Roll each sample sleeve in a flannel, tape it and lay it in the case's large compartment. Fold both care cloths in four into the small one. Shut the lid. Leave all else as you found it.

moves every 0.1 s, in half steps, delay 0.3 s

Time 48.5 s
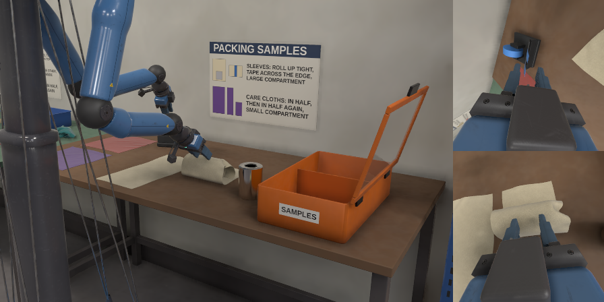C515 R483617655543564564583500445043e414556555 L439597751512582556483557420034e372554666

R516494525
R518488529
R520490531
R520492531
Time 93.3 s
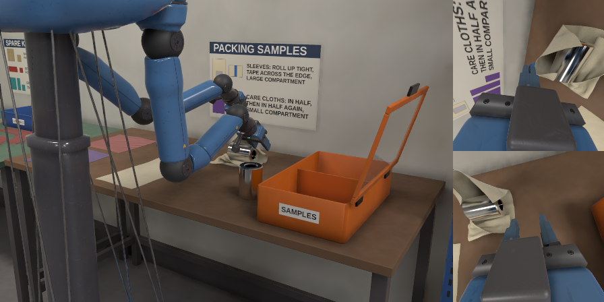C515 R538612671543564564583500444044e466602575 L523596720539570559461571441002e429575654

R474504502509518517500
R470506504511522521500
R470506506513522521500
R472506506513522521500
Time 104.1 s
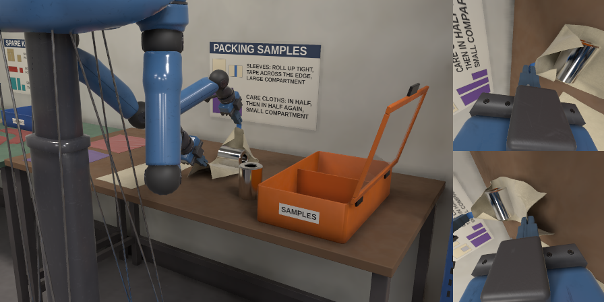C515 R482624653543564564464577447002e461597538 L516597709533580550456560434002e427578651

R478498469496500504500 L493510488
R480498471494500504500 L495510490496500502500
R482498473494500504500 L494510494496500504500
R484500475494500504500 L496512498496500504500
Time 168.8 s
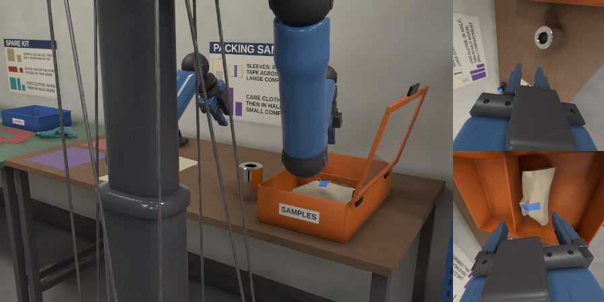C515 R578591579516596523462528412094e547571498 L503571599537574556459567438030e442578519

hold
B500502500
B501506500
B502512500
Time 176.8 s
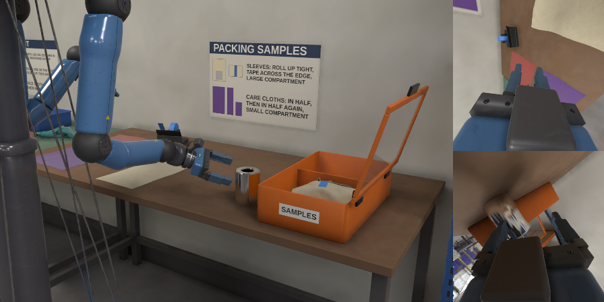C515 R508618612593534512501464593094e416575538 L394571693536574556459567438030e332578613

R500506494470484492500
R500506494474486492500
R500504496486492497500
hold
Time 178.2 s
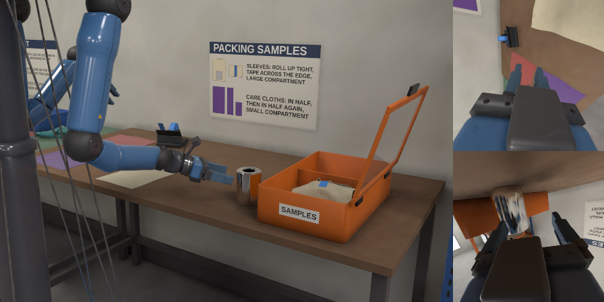C515 R506620606593531519481500598094e410573533 L394571693536574556459567438030e332578613

R556518506
R538512506
hold
hold
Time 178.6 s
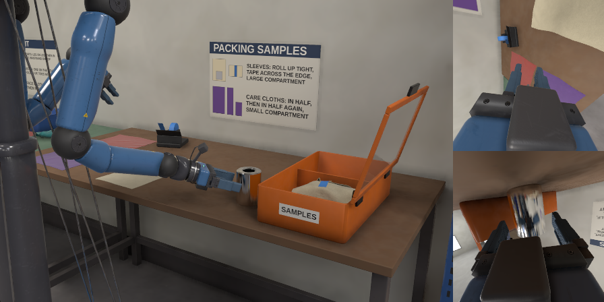C515 R513623598593531519480500598094e404573538 L393571693536574556459567438030e332578613

hold
hold
hold
R526508506
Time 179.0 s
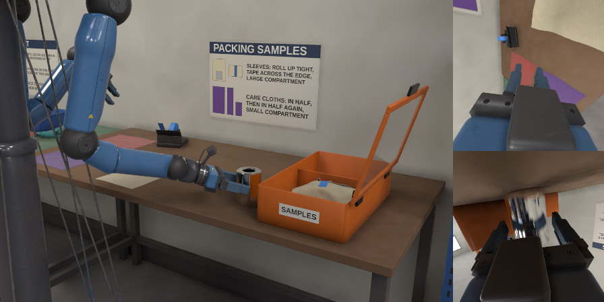C515 R518625598593531519481500598094e406574542 L394571693536574556459567438030e332578613

R549516511
R552516509
R540512507
R524508506
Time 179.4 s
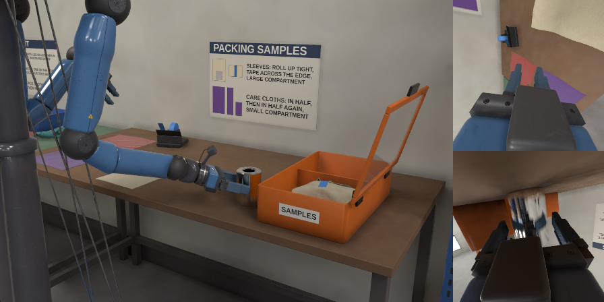C515 R520625599593531519481500598094e407575544 L394571693536574556459567438030e332578613

R512504503
hold
hold
R502500500498500500460
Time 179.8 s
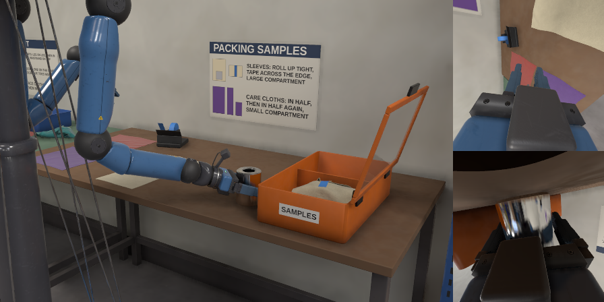C515 R529628601593531519481500598094e413577550 L394571693536574556459567438030e332578613

R502500500498500500460
R500500500500500500460
hold
R500500500500500500460
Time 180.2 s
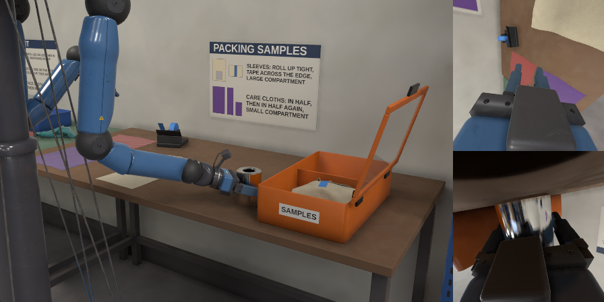C515 R530628601593531518481500598094e414577550 L394571693536574556459567438030e332578613

R500500500500500500490
R500500500500500500490
R500500500500500500490
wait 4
R498484500 L499516490496500504500
R496468502 L497532480492500505503
R494458506503504508500 L496538476490500507500
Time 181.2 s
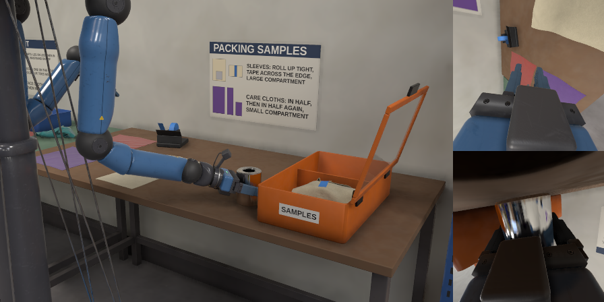C515 R530628601593531518481500598085e414577550 L394571693536574556459567438030e332578613

R483462509507510520500 L494536474490502507504
R475468518506510524500 L492536473490502507500
R468476524504508524500 L492538475490500507500
R466480528504510524500 L493538478490500507500
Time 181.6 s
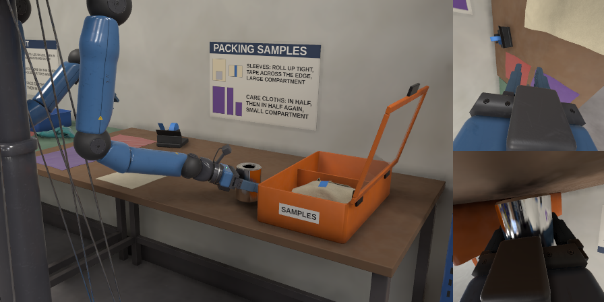C515 R529624601593534517482499598085e412577549 L394577690533578552457562435030e330578611

R464482534506510524500 L496536476490500507500
R462486536506510524500 L496536476488500507500
R460488536506510524500 L496536476488502505504
R455490539506512528500 L494536476490502505500
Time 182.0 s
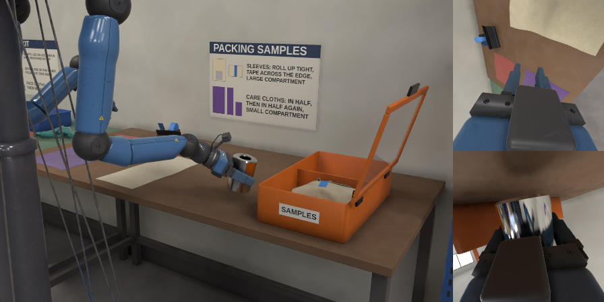C515 R522620606585551512491492599085e413576547 L393585684529584546453554430034e328577609

R451492541508512531500 L494536474490500507505
R449494545508512531500 L494536474490500507500
R445494549508514531500 L496536476490502507500
R440492554506514530500 L496536476490502507500
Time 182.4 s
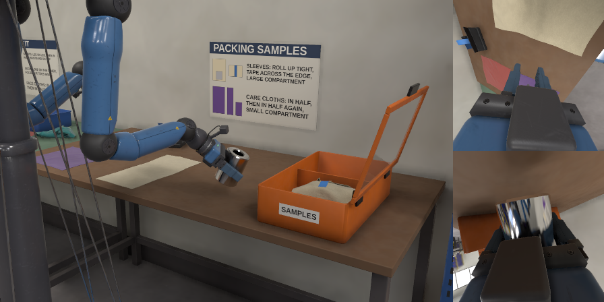C515 R513619614574567508501487599085e418577548 L392594679525589538450545426035e325577607

R438492558506514530500 L494536476490500507500
R436494560508514533500 L494536476490500507500
R432494562508514533500 L496534476490500505503
R430492566508514531500 L496534474490500505500
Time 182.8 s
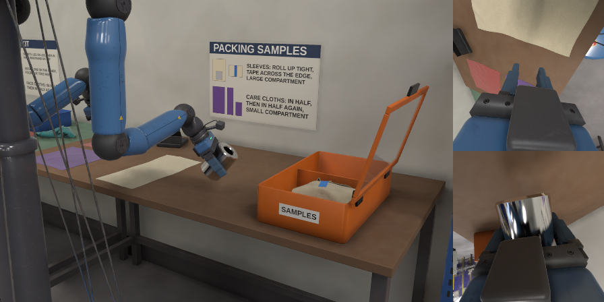C515 R501619624557582505514484598085e424578555 L391602673519593530447536424039e323577606

R430492568508516531500 L494536474490502507505
R430494568508516533500 L494536474490502507500
R430492568508514533500 L494534476490500507500
R428492568506514530500 L496534476488500507500
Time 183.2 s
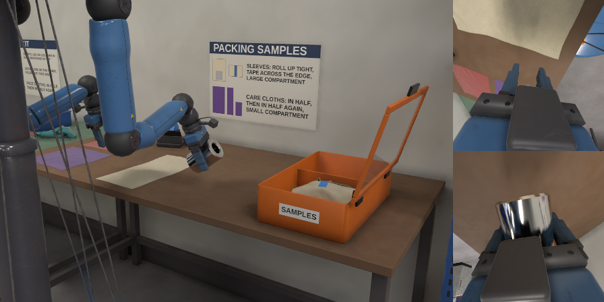C515 R486619639535593506528484595085e430578565 L390610668514596523445527421039e322576606

R430492568506514530500 L496532476490502505500
R432496566506512526500 L497520484494500504500
R432500566507510522500
R432504568507510520500
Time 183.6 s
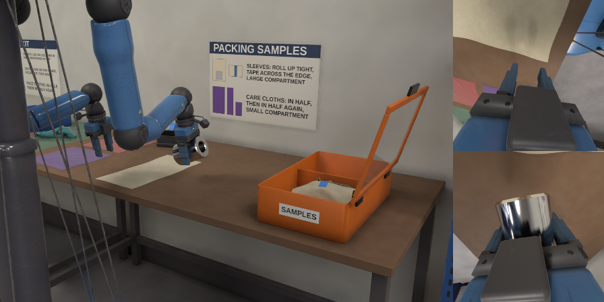C515 R470619654512599508541488590085e434576576 L389618662509599514443517419044e322576607

R431510570505512520500
R429516570505510520500
R429518572505510520500
R429520572505510520500
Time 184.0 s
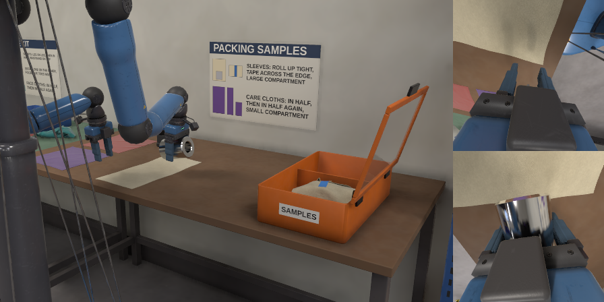C515 R455621668494599512549492587085e435574585 L389621660507599512443514419044e321576607

R434518568505510518500
R459508542503506510500
hold
R502492498502502500500
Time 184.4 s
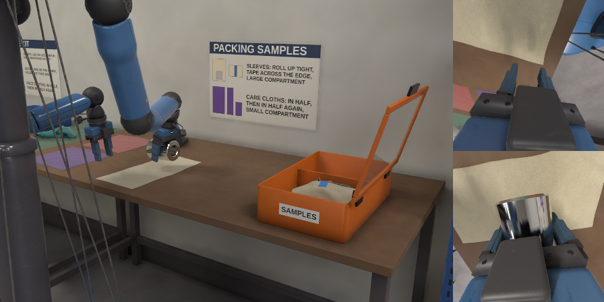C515 R439627684479597515556499583085e435570597 L389621661507599512443514419044e321576607

hold
R502492498
hold
hold
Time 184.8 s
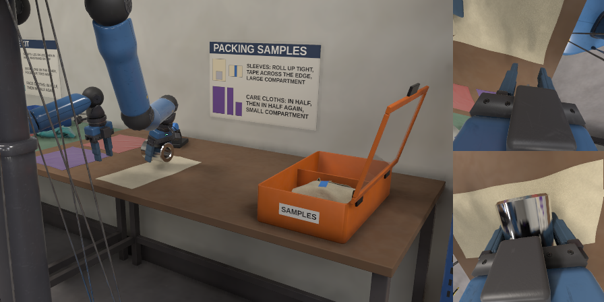C515 R433629690475595517558500582085e434568600 L389621661507599512443514419044e321576607

L498498498
hold
hold
hold
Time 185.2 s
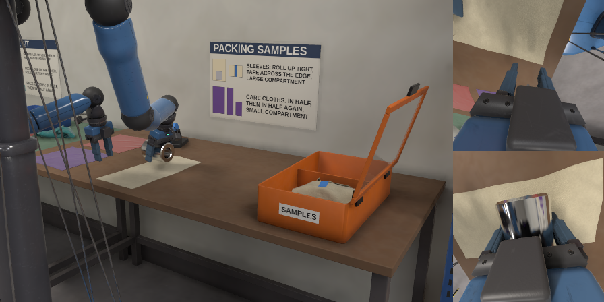C515 R434629689475595518558500581085e434568600 L389621661507599512443514419044e321576607

R496514500
R492534503
R494530502
R498514500
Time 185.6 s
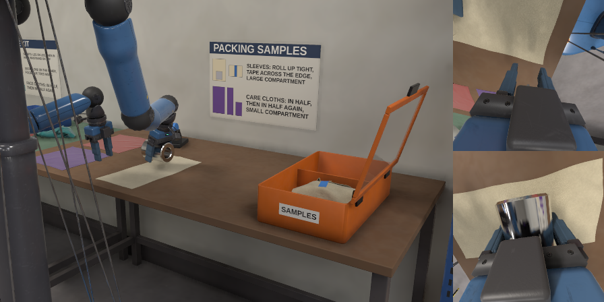C515 R434630690475595518558500581085e434568600 L389621660507599512443514419044e321576607

R500504498
hold
hold
hold
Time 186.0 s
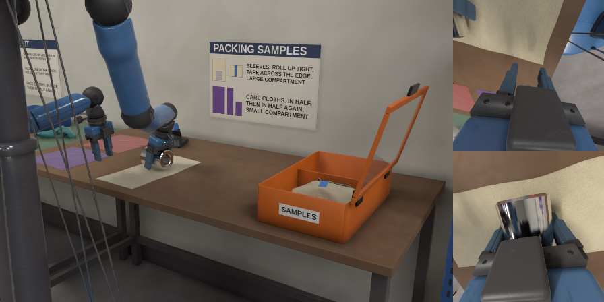C515 R432637690475595518558500581085e434567602 L389621661507599512443514419044e321576607

hold
R500498498500500500510
hold
R500494498
hold
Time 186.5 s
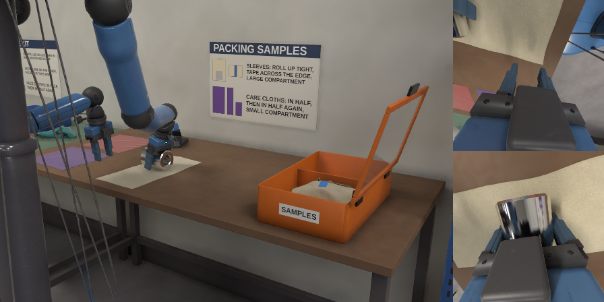C515 R432637690475595518558500581085e434567602 L389621660507599512443514419044e321576607

hold
hold
hold
hold
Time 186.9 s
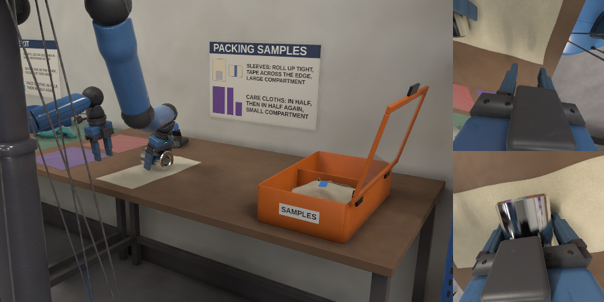C515 R432637690475595518558499581094e434567602 L389621660507599512443514419044e321576607

hold
hold
hold
hold
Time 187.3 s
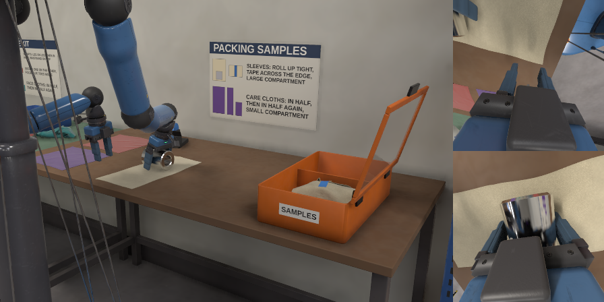C515 R432637690475595518558500581094e434567602 L389621660507599512443514419044e321576607

R504466496 L523518479496500502500
R509436491 L547536461492500505500
R517432487 L549540459490502507500
R523442483500500500488 L542538463490502507500
R531450486504500496500 L534538468490500505500
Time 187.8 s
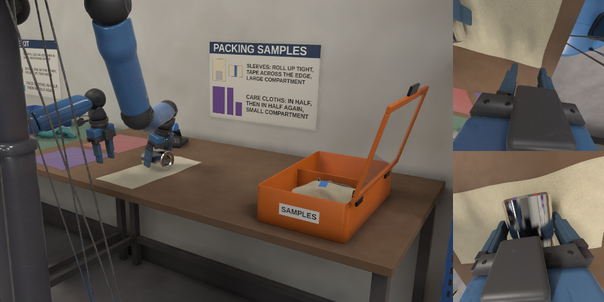C515 R433632690476595518558500581094e434568601 L392624657506599510443511419044e322576608

R539458486507498490475 L528536476490498505500
R551464487507498488500 L519536481
R563466490509498489486 L513532487
R575470489509498489500 L506524492
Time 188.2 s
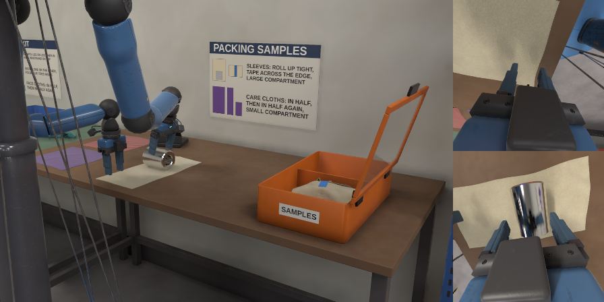C515 R439620686478595520558496581079e435569597 L401632650500600502442502418044e328578614

R585476487509498489488 L502514498
R593482488509500489500 L500508500
R593490490507500488500 L500502500
R559494494
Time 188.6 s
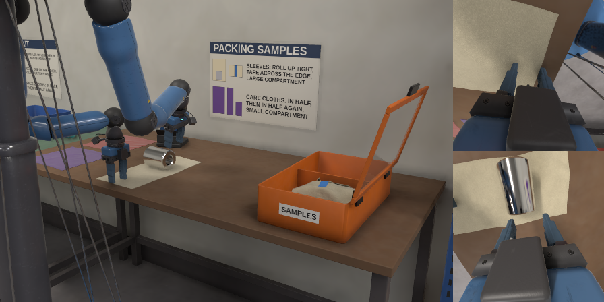C515 R454613684486595526556486582051e438571594 L404639647499600500443500418044e331578615

R518498499
hold
R498500500
L500500502
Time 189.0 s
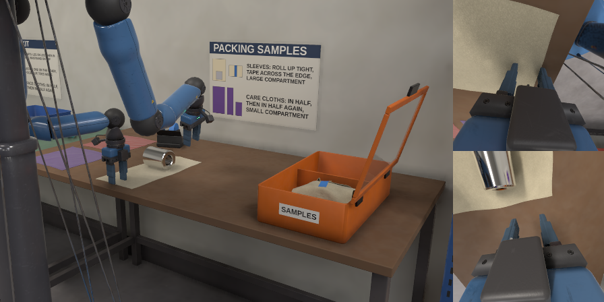C515 R470611682491595530554479581046e442570593 L404639647499600500443500418044e331578615

L502498504
L504496506
L504500506
L504504504
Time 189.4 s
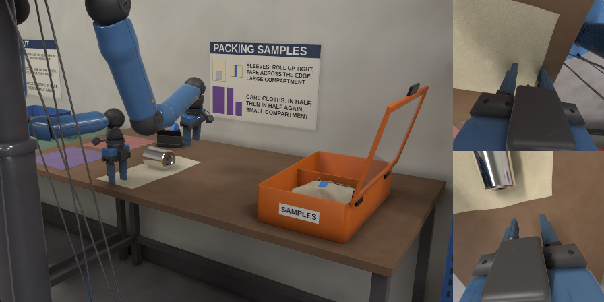C515 R469611682492595530555479581046e442570593 L404639647500600500443500418044e331578616

hold
hold
L498502500500500500490
L500502500500500500490
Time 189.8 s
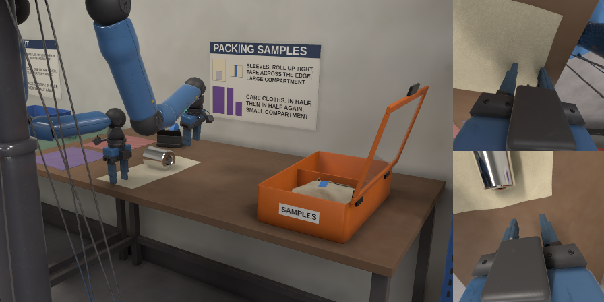C515 R469611682492595530555479581046e442570593 L405639649500600500443500418044e332578616

L500502500500500500490
hold
L498502500500500500503
hold
L498502500500500500490
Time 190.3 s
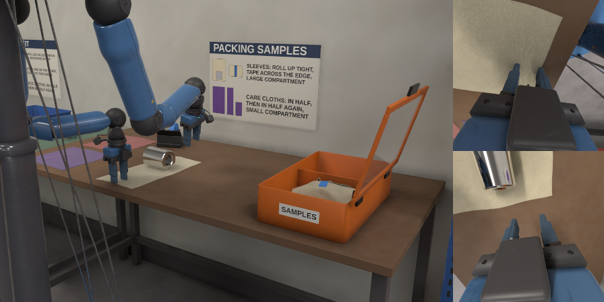C515 R469611682492595530555479581046e442570593 L405639649500600500443500418034e332578616

L500502502500500500490
L502502504500500500490
L504502506500500500490
L504502506500500500490
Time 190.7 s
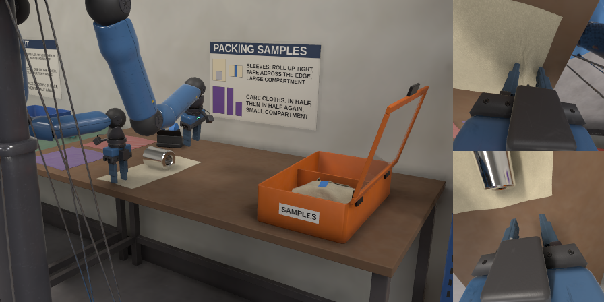C515 R469611682492595530555479581046e442570593 L405639649500600500443500418037e332578616

L504502506502500500490
L504502506502500500490
L506502506
L506502506500500500491
